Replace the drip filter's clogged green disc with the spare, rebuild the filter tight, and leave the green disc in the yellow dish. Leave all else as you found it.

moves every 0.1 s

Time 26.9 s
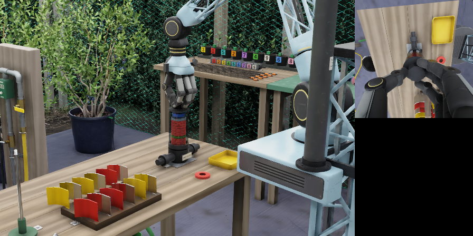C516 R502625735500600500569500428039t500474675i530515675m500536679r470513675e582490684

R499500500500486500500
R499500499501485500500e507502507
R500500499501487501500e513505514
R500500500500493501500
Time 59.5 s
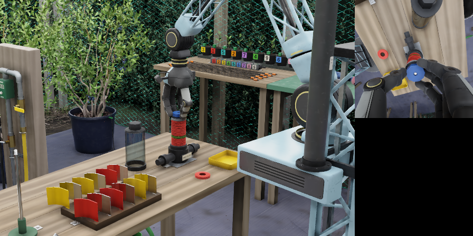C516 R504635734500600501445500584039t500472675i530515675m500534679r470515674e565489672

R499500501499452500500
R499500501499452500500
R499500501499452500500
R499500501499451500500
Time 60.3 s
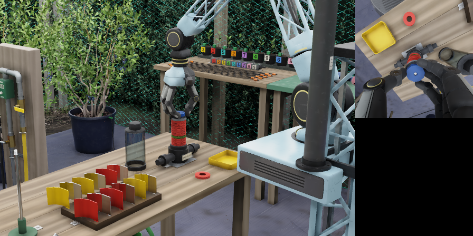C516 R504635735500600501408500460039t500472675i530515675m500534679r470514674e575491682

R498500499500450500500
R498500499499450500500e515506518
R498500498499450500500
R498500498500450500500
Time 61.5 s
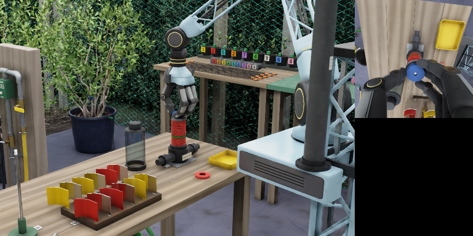C516 R502634735500600500584500445039t500472675i530515675m500534679r470514674e593500702

R501500497500474500500
hold
hold
hold
hold
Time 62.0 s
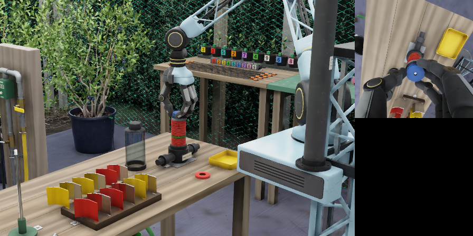C516 R502634735500600501591500458039t500472675i530515674m500534679r470514674e595502705

hold
Rt500512497i500499500m500487498e505504505
Rt500501500i500500501m500499500r500499500
Rt500499500i500501500m500501500r500501500
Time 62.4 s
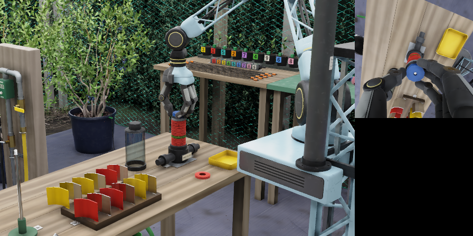C516 R502634735500600501591501458042t500470676i530515675m500535679r470514674e596503706

R502501498
Rt500500499i500502499r500502500
R502501499499504500500t500500499i500503500m500501500r500502500
R502500499499521500500t500497500i500508501m500505500r500506501
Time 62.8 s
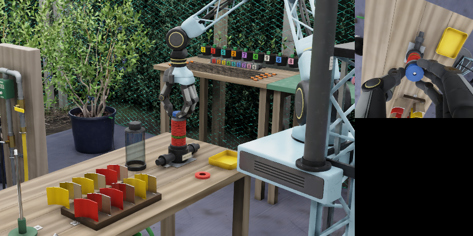C516 R503634734500600500589500454045t500468676i530516674m500536679r470516674e596503706

R502500499500539499500t500492500i500519503m500508500r500516503
R501500499500548499500t500489500i500524503m500508499r500519503
R500500500500550500500t500489499i500516502m500504499r500516502
R500500501500551500500t500496500m500501499r500510501
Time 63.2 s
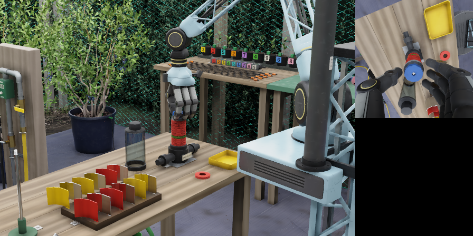C516 R503635734500600500539500408063t500457675i530538677m500543678r470534677e590498699

R501499500500550499500t500501500i500501501m500498500r500505501
R500499500501549499500
R500500500501549500500m500497500
R501500500500549500500m500497500r500501500
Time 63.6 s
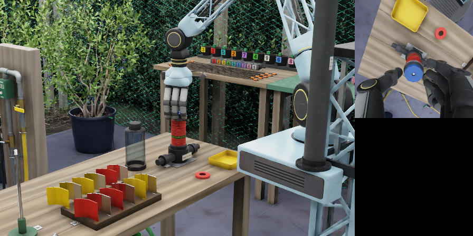C516 R503635734500600500469500405058t500459676i530538678m500541678r470538678e584494691

R501499500500549500500
R500499500500549500500e489495487
R500500499500549500500
R500500500500549499500
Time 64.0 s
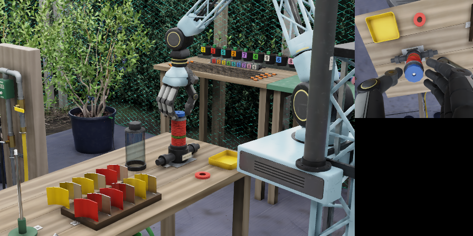C516 R503635734500600500414500449057t500460676i530538678m500539678r470539678e579492685

R500500500500549499500
R500500499500549500500
R501500499500549500500
R501499499500548500500
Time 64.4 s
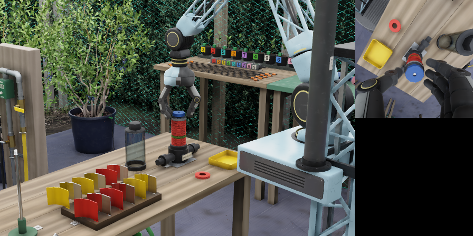C516 R504635734500600500402500518057t500460676i530538678m500539678r470539678e573491680

R499499500500548499500
R499500500500549499500
R500500500501549500500
R501500499501549500500
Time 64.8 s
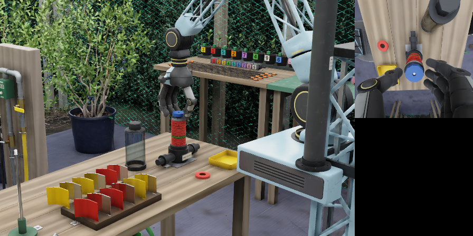C516 R503635734500600500437500578057t500460676i530538678m500539678r470539678e568490675

R500499499500549500500
R499500500500549500500
R499500500500549500500
R500500500500549500500
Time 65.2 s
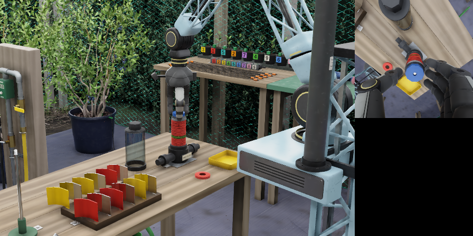C516 R503634734500600500504500600057t500460676i530538678m500539678r470539678e563489670

R500500500500549499500
R499500500500548499500
R499500500500548500500
R500500501501549500500
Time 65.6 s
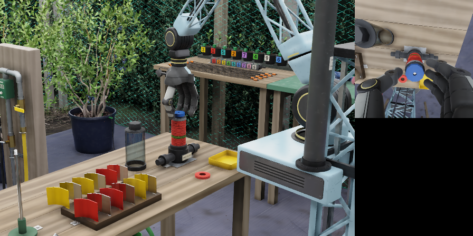C516 R503635734500600500568501573057t500460676i530538678m500539678r470539678e558490665

R500500501500549500500
R499500500500549500500e489502491
R500500500500549499500
R501500500500549499500
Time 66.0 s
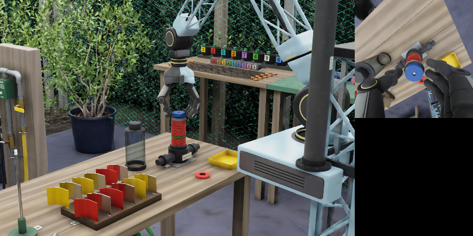C516 R503635734500600500599500511056t500460676i530538678m500539678r470539678e553491661

R500499500500549500500
R500500501500549500500t500502500i500498500m500498500r500498500
R501500501500549499500t500505500i500494500m500494500r500495500
R500500500500548499500t500509500i500491500m500491500r500491500
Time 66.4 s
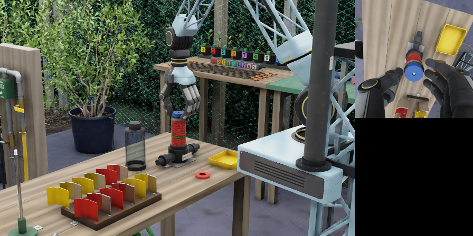C516 R503635734500600500582500443051t500462676i530535678m500536678r470536678e547492656

R500500500501536500500t500511500i500489500m500489500r500489500
R501500500501517500500t500501500i500499500m500499500r500499500
R500500501500504500500t500503499i500499499m500498499r500500499
Rt500508497i500499499m500496498r500499499
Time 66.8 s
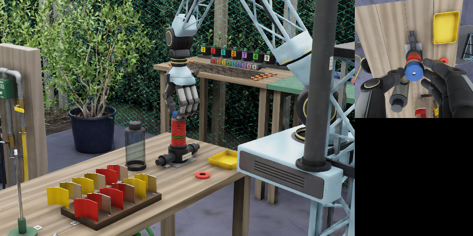C516 R503634734500600500566500425043t500467676i530530678m500533678r470531678e544493653

Rt500511497i500496499m500493499r500496499
Ri500496499m500493498
R500500500500488500500t500510497i500495499m500491498r500495499
R500500500500468500500m500490498
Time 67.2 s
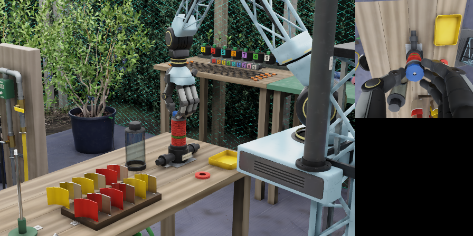C516 R503635734500600500575500434041t500469675i530525677m500533678r470526677e544493654

R500499499500455500500t500510498
R500499499500451500500i500498500m500489498r500498500
R500500499500451500500t500510498
R500500499500451501500i500498500m500488498
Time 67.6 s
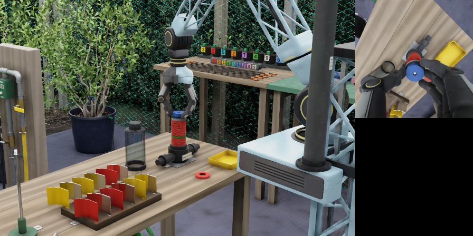C516 R502635734500600500600500498040t500470675i530523677m500534678r470524676e549491658

R501500499500451501500t500510498m500487498r500499500
R501500499500450500500r500499500
R501500499500450500500t500511497i500499500
R501500499500451501500
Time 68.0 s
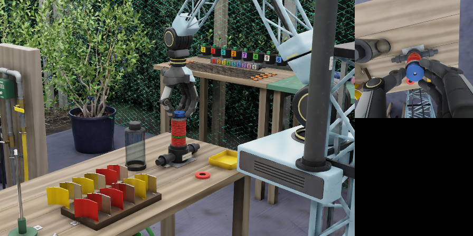C516 R503634734500600500576499565040t500470675i530521676m500534679r470523676e555490663

R501500499499452501500i500499500m500486497r500498500
R501500500499452500500e515499514
R501500500500452500500
R501500500500453501500
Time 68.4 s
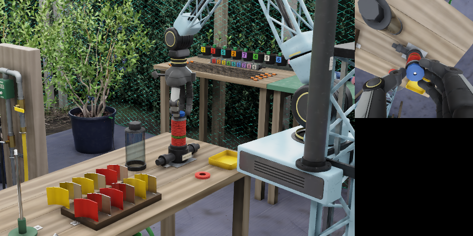C516 R503634733500600501517499599040t500471675i530521676m500534679r470521676e561489668

R501500500499453501500
R501500500499453500500
R501500500499453500500
R501500500500452500500
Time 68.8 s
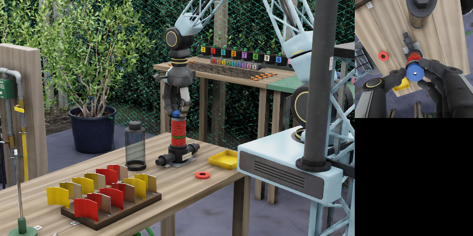C516 R504634734500600500451500587040t500471675i530521676m500534679r470521676e566489672

R500501501499452500500
R500500501499453500500
R500500501499453500500
R500500500500452500500
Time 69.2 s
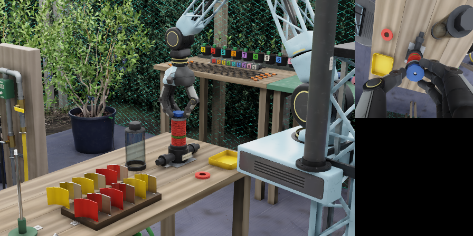C516 R504634734500600500407500536040t500471675i530521676m500534679r470521676e571490677

R500501500500451500500
R500501500499450500500
R500500500499450500500
R499500500499451500500
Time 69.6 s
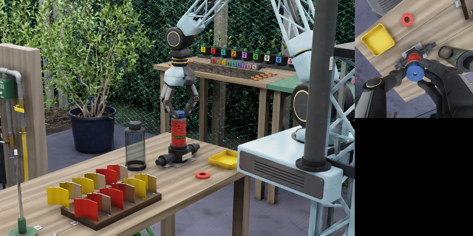C516 R504634735500600500406500465040t500471675i530521676m500534679r470521676e576491682

R499500500500451500500e514505517
R499501500500451500500
R499501500500451500500
R499500499500451500500
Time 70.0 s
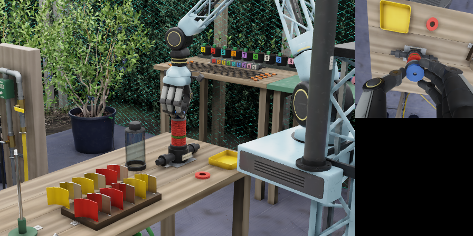C516 R503634735500600500452500412040t500470675i530521676m500533679r470521676e581493688

R499501499500450500500
R499501499499450500500
R499500499499451500500
R499501499500451500500
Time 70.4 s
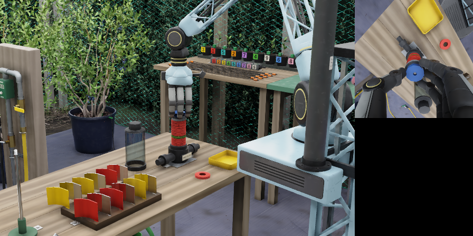C516 R503634735500600500521500402040t500470675i530521676m500533679r470521676e587496695

R499501498500451500500
R500501498500451500500
R500501498500451500500
R500501498500451500500
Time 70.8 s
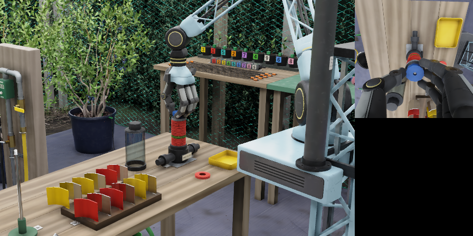C516 R503634735500600501580500440040t500470675i530521676m500533679r470521676e593501702

R500501499499465500500
R500501499499484500500
Ri500499500m500485496
hold
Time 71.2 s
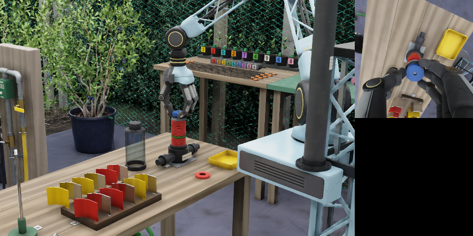C516 R502634735500600500592500460040t500470675i530520676m500533679r470521676e596504706

hold
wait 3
Rt500507498m500490498e504503504
Rt500502500m500498500e506506506
R501501499t500499500i500501500m500501500e507506507
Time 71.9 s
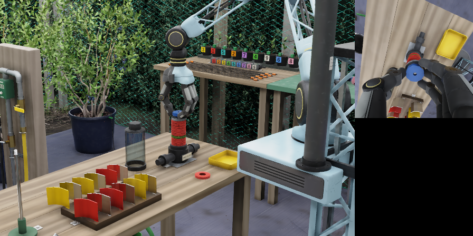C516 R503634735500600500592500460041t500470676i530520676m500534679r470521676e597505708

Rr500501500e506505507
R501501499t500499500i500502500m500501500r500502500
R502501500500503500500i500502500m500501500
R501500500500518500500t500497500i500504500m500504500r500505500
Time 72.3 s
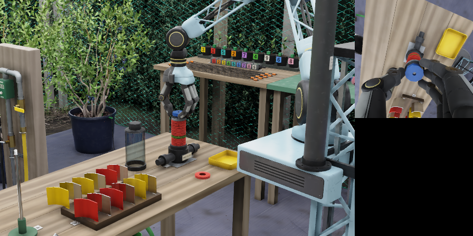C516 R503634734500600500590500457045t500467676i530522676m500535679r470523676e599506709

R501500500500533500500t500492500i500512501m500506500r500511501
R501500500500542500500t500489499i500515501m500507499r500514501
R501499500501546499500t500489499i500513501m500504499e481483477
R500499501501548499500t500496500i500508501m500501499r500507501
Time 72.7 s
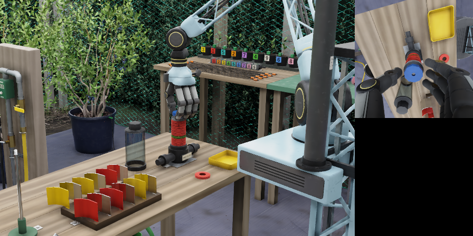C516 R503634734500600500548500412061t500457675i530536677m500541678r470536677e593500702

R499499500500548500500t500501501m500498500
R500500500500549500500m500497500
R502499500500549500500t500502500r500501500
R500499500500549500500
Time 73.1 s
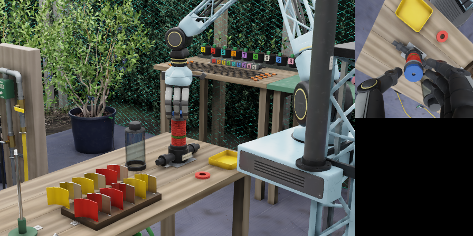C516 R503634734500600500479500402057t500459676i530538678m500539678r470538678e586496694

R501499500500549499500
R501500500500549499500
R500500500501549500500
R500500500501549500500
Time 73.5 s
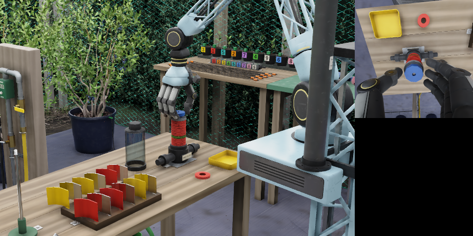C516 R503634734500600500420500440057t500459676i530538678m500539678r470538678e580492687

R501500500500549500500
R500500500500549500500
R500499499500549499500
R500499499500548499500
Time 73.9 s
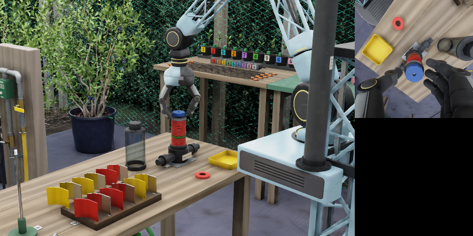C516 R503634734500600500400500507057t500459676i530538678m500539678r470538678e575491681

R500500499500548500500
R500500499500549500500
R500500500500549500500
R499500500500549500500
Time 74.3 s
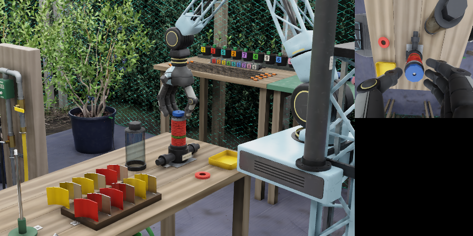C516 R503634734500600500429500570057t500459676i530538678m500539678r470538678e569490676

R500500500500549500500
R500500499500549499500
R500500499500549499500
R499500500501549500500
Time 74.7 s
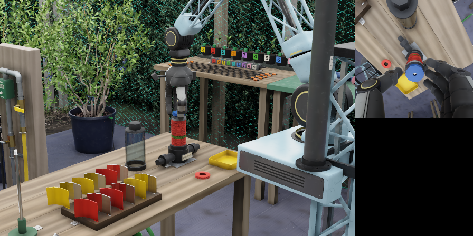C516 R503634734500600499493501600057t500459676i530538678m500539678r470538678e564489671

R500499500501549500500e491500490
R500499500500549500500
R500500501500549500500
R499500500500549500500
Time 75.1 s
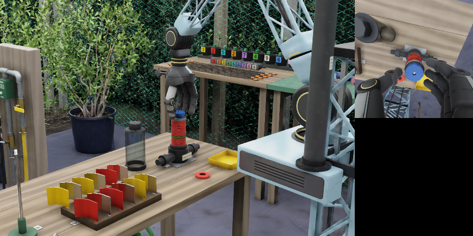C516 R503634734499600500553501585057t500459676i530538678m500539678r470538678e560489667

R499500500500549499500
R500500500500549499500
R500500501500549500500
R500500500500549500500
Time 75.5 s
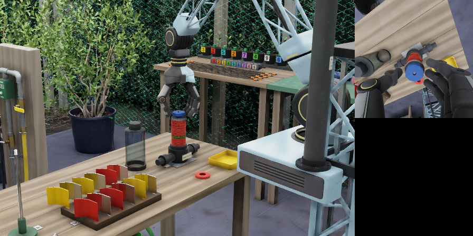C516 R503634734499600500598501521057t500459676i530538678m500539678r470538678e555490662

R500500500500548499500
R500500500500548499500
R500500500501549500500t500504500i500496500m500496500r500496500
R501500500501549500500t500507500i500493500m500493500r500493500
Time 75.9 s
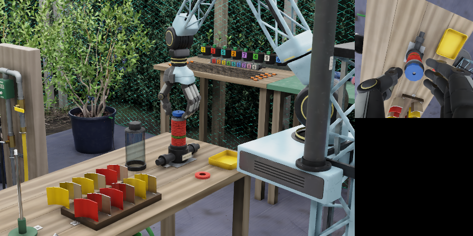C516 R503634734500600500588501452054t500460676i530536678m500537678r470537678e549491657

R501500501500544500500t500510500i500490500m500490500r500490500
R500500501500527499500t500511500i500490500m500489500r500489500
R500500501500510499500t500503500i500499500m500499500r500499500
R500500500500501500500t500506498i500500499m500497498r500500499
